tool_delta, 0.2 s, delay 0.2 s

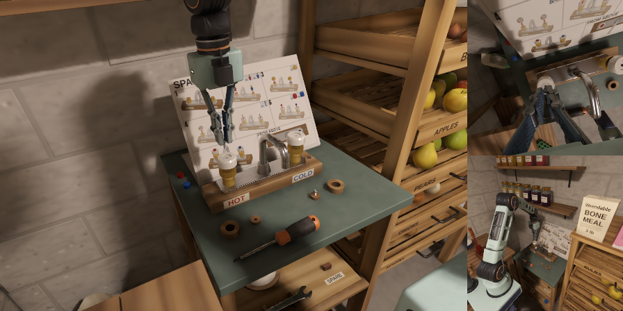R -48 289 545, 0 100 0, 92 0 40, 8. Base. Camera 474, -4 54 84, 100 8 0

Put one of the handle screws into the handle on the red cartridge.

R498500507500500500492 B500500500
